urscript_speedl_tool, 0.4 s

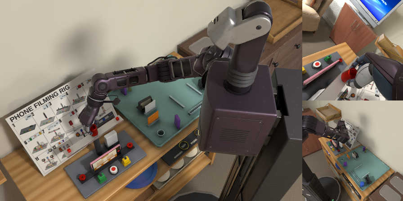R -239 983 694, 1 100 2, -58 2 -81, 15, tips 6 19 105, 16 56 106, 5 38 59, -8 34 52, -18 33 48. Base. Camera 1184, -1 76 65, 100 1 0

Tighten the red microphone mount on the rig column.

speedl(in_tool([0.000, 0.000, 0.000, 0.00, 0.00, 0.00]), a=5)
rq_move(192)
set_thumb([-0.008, -0.046, 0.009])
set_index([-0.007, 0.045, 0.010])
set_middle([0.000, 0.000, 0.000])
set_ring([0.000, 0.000, 0.000])
set_little([0.000, 0.000, 0.000])
set_base([0.000, 0.000, 0.000])
